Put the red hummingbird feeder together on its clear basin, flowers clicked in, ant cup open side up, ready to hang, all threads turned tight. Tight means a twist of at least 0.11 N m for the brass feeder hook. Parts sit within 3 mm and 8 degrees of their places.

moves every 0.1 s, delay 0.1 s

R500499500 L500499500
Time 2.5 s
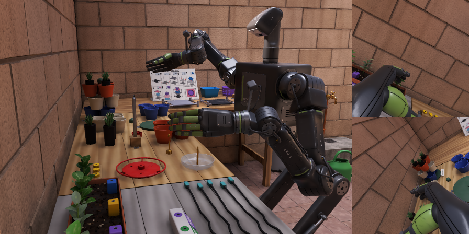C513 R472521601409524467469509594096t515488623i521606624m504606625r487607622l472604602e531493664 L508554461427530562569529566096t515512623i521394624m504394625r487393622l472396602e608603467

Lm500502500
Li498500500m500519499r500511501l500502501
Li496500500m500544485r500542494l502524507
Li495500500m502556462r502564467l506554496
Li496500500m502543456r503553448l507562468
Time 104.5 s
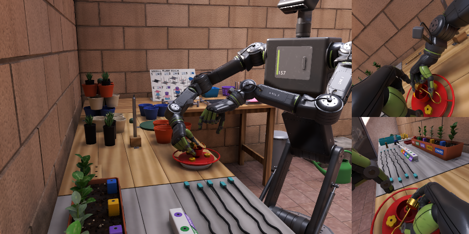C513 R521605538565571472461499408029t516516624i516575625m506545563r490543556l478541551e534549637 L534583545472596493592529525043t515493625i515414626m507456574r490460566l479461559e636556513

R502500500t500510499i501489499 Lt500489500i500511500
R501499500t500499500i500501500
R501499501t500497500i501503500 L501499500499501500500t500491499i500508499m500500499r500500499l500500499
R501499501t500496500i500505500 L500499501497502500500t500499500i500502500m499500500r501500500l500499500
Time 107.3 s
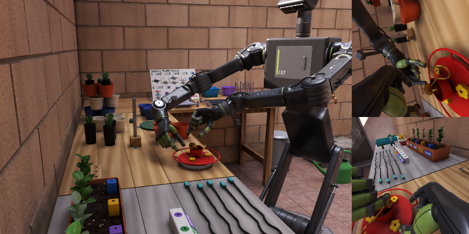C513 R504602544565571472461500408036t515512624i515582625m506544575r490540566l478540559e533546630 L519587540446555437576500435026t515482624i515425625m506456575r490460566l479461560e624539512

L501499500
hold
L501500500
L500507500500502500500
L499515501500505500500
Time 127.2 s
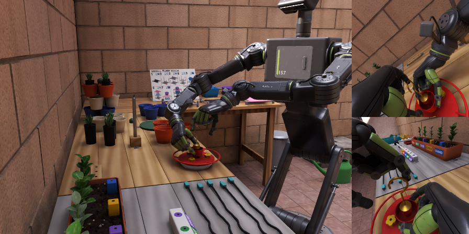C513 R521604538565570471461499408029t518516624i518576625m506545563r490543556l478542551e534548636 L526583540472596493592529525043t515493624i514413625m506456574r490460566l479461559e628537507

L511500515e500501501
L516500508i501502501
L518499501i501504500
L517500493i501505500
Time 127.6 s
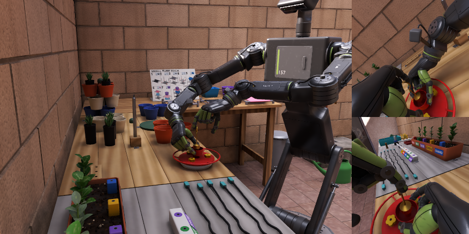C513 R521604538565570471461499408029t518516624i518576625m506545563r490543556l478542551e534548636 L531583546471596493592530525045t515493624i515409626m506456574r490460566l479461559e628538508

L513499487i501505500
L506499484i500505500
L499499483
R502504502 L492499485
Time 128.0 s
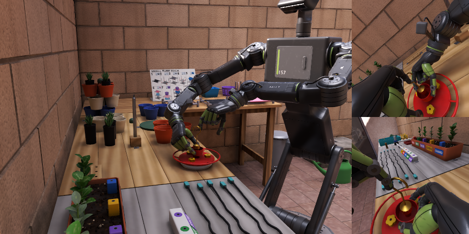C513 R521604538565570471460499408029t518516624i518576625m506545563r490543556l478542551e534548636 L534583540471596493592529524042t515493624i517415626m506456574r490460566l479461559e633538503

R502505502 L487499489i498500500
R502506502 L484498498
L484499507i498497500e485496511
R502507502 L489499513i499496499
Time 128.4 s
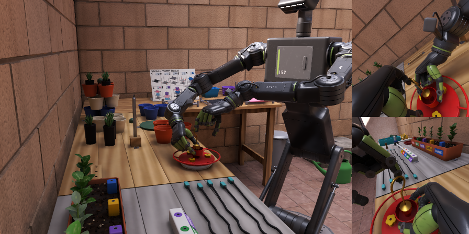C513 R521604538565570471460499408029t519516624i518576625m506545563r490543556l478542551e534549636 L528583538472596493592529525041t515493624i514417626m506456574r490460566l479461559e629537506

R502508502 L496499517i500496499
L504499517i501497500
R502508502 L510500513
L513501507i501500500
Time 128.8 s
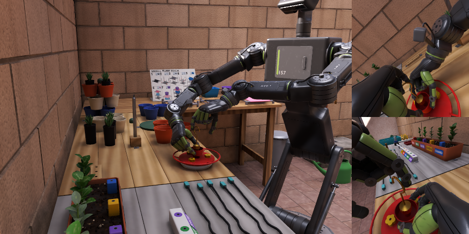C513 R521604538565570471461498408029t520516624i519575625m506545563r490543556l478542551e534549636 L528583545471596493592529525044t515493624i514411625m506456574r490460566l479461559e627538509

R501508502 L512501501i501502500
R501508503 L511501497i501503500
R500508504 L509500496i501504501
Li501505501
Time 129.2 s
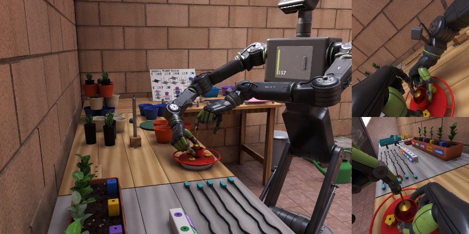C513 R520605538565570471461498408029t521516624i519575625m506545563r490543556l478542551e534549636 L532584545471596493592530525045t515493624i516409625m506456574r490460566l479461559e630539506

Li500506501
R501507504 Li499508500
hold
L502500499i498508500
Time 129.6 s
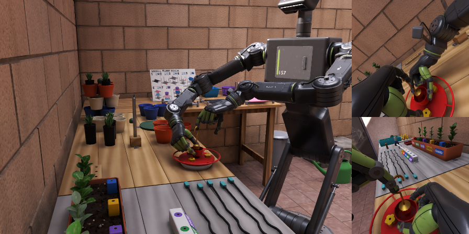C513 R520605538565570471461498408029t521516624i519576625m506545563r490543556l478542551e534549636 L532584545471596493592530524044t515493624i516411625m506456574r490460566l479461559e630539506

Li498508500
hold
Li499508500
hold
